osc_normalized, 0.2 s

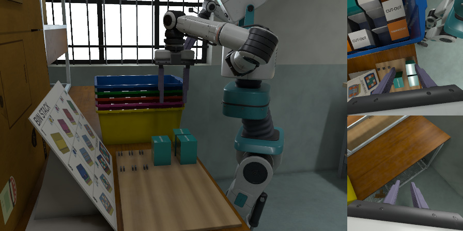R 424 -328 1209, 45 9 -89, -20 -96 -20, 38. L 247 425 1089, 1 0 -100, -89 -46 -1, 68. Base. Camera -95 1447 1330, 30 -91 -27, -95 -32 2

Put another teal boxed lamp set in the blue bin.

[0.000, 0.000, 0.000, 0.000, 0.000, 0.000, 0.41, -0.127, 0.087, -0.209, 0.003, 0.001, -0.025, -0.06, 0.000, 0.000, 0.000]
